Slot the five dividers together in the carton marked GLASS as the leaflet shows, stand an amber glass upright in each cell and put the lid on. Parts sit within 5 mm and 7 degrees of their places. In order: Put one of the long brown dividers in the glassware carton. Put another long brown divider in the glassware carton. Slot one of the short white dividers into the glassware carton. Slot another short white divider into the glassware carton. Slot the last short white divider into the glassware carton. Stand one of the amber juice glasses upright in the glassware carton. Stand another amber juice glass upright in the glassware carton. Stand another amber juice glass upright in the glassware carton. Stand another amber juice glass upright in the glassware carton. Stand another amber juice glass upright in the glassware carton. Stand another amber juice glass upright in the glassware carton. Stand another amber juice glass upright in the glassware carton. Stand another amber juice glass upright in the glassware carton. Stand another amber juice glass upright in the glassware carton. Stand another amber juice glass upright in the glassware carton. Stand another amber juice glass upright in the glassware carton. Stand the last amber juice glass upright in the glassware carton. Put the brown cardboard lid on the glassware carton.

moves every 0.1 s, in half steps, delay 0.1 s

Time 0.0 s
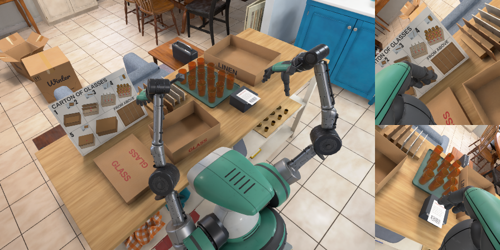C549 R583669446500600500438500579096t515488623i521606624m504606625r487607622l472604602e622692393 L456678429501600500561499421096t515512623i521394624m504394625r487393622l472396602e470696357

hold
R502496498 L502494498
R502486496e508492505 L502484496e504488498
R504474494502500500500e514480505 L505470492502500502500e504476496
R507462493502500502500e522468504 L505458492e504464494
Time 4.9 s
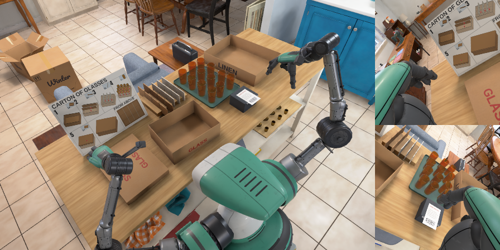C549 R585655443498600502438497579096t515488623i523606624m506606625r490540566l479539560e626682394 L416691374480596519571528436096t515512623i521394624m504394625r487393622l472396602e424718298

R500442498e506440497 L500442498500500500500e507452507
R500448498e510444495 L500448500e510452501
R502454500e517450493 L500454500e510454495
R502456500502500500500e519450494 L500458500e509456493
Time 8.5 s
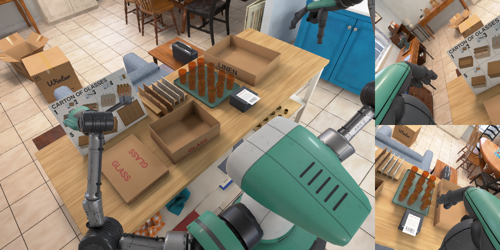C549 R601616455485599499444492582096t515488623i523606624m506606625r490540566l479539560e644635390 L415645374480596518572527435096t515512623i521394624m504394625r487393622l472396602e434672299

R581574561494504520500e535560511
R575586565494502522500e533566517
R560600567494500522500e528572520 L500498500
R544614570492498521500e520576526
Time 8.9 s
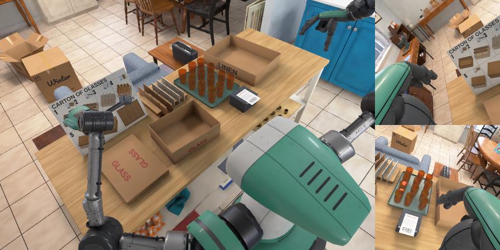C549 R616631467470595496447487584096t515488623i523606624m506606625r490540566l479539560e651647392 L415645374480596518572527435096t515512623i521394624m504394625r487393622l472396602e434672299

R522622572492494519500e511578533
R498628572492490517500e501576540
R472628570495486514500e490574543
R458624567499484508500e482566545
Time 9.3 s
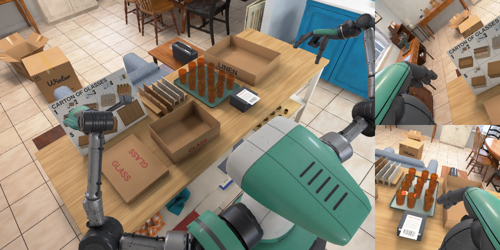C549 R619656482458590488445484582096t515488623i523606624m506606625r490540566l479539560e654662399 L415645374480596518572527435096t515512623i521394624m504394625r487393622l472396602e434672299

R446614564506480504500e476554546
R433606559508478499500
R417596553510476497500e460542551
R406584548513474493500e451536552
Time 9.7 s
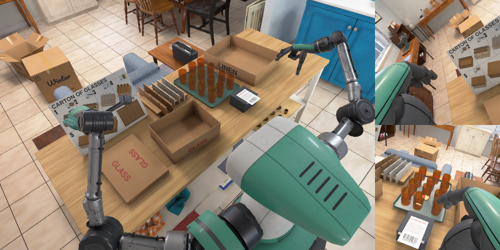C549 R607679494457589485434481573096t515488623i523606624m506606625r490540566l479539560e649675409 L415645374480596518572527435096t515512623i521394624m504394625r487393622l472396602e434672299

R396568543517472489500e448520550
R392552537521470486500e448500544
R393536531523470484500e446488542
R397522527526472482500e447478538
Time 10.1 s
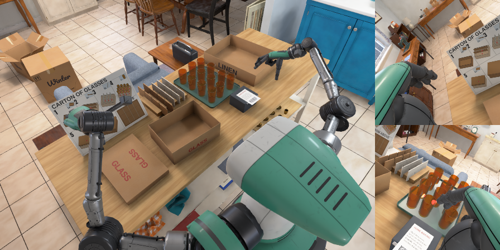C549 R586693503467594488419479555096t515488623i523606624m506606625r490540566l479539560e638679419 L415645374480596518572527435096t515512623i521394624m504394625r487393622l472396602e434672299

R406514524528474480500e447478534
R416502521530476480500e451476528
R426494520530478478500e456470520
R436484519530480478500e458464519
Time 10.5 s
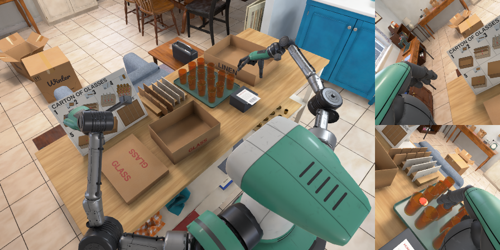C549 R568695508481598502408482535096t515488623i523606624m506606625r490540566l479539560e627675426 L415645374480596518572527435096t515512623i521394624m504394625r487393622l472396602e434672299

R448478518528482478500e459462513 Le500500502
R458474517526484480500e461466509
R467472515526486482500e469468507
R475472514523488484500e478468500
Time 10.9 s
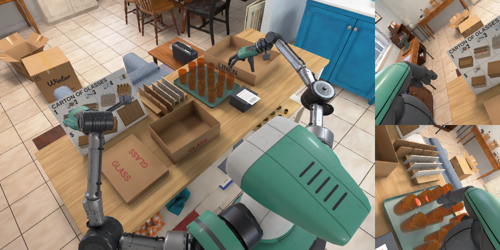C549 R558691513495598519403491521096t515488623i523606624m506606625r490540566l479539560e618668428 L415645374480596518572527435096t515512623i521394624m504394625r487393622l472396602e434672299

R481472510519490486500e480472500
R487476509515494487500e482476500
R491482507513496491500e490480499
R496488506508496495500e492488501
